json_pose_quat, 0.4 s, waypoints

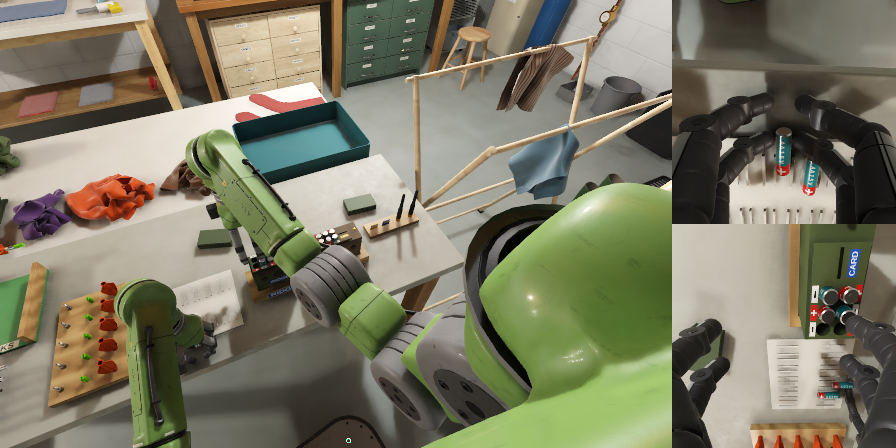R 582 -99 1007, 0 0 -100, -99 16 0, 100, tips 18 -58 147, 18 58 146, -18 58 146, -18 -58 146. L 456 108 868, 0 0 -100, 16 99 0, 15, tips 18 16 146, 18 -16 147, -18 -16 146, -18 16 147. Base. Camera 96 -41 1619, 52 -34 -78, -54 -84 0
{"right": {"position": [0.582, -0.099, 1.007], "rotation": [0.000, -0.647, 0.763, 0.000], "gripper": 0.100, "thumb": [0.018, -0.058, 0.147], "index": [0.018, 0.058, 0.146], "middle": [-0.018, 0.058, 0.146], "ring": [-0.018, -0.058, 0.146]}, "left": {"position": [0.456, 0.108, 0.868], "rotation": [0.002, -0.078, -0.997, 0.002], "gripper": 0.015, "thumb": [0.018, 0.016, 0.146], "index": [0.018, -0.016, 0.147], "middle": [-0.018, -0.016, 0.146], "ring": [-0.018, 0.016, 0.147]}, "base": [0.000, 0.000, 0.000]}

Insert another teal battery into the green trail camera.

{"right": {"position": [0.582, -0.099, 0.999], "rotation": [0.001, -0.643, 0.766, 0.000], "gripper": 0.099, "index": [0.018, 0.057, 0.147], "middle": [-0.018, 0.058, 0.147]}, "left": {"position": [0.458, 0.107, 0.868], "rotation": [0.001, -0.076, -0.997, 0.002], "gripper": 0.011, "thumb": [0.018, 0.012, 0.146], "index": [0.018, -0.012, 0.147], "middle": [-0.018, -0.012, 0.146], "ring": [-0.018, 0.012, 0.147]}}
